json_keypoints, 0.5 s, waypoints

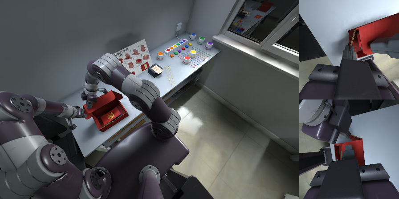R 500 84 241, -5 55 -83, 100 2 -4, 0. L 490 148 193, 19 -12 -97, -51 -86 0, 2. Base. Camera -4 -41 876, 39 -32 -86, -63 -78 0
{"right": {"points": [505.1, 17.6, 341.3, 489.6, 83.7, 241.8, 509.6, 84.1, 241.0]}, "left": {"points": [466.9, 162.7, 310.1, 484.1, 139.0, 193.2, 495.4, 157.9, 193.1]}, "base": [0.0, 0.0, 0.000]}

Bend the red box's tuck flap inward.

{"right": {"points": [490.2, -20.6, 396.1, 482.0, 45.5, 295.8, 502.0, 44.8, 295.7]}, "left": {"points": [467.3, 163.3, 312.0, 477.6, 127.6, 195.2, 503.0, 170.7, 194.9]}, "base": [0.0, -0.2, 0.000]}
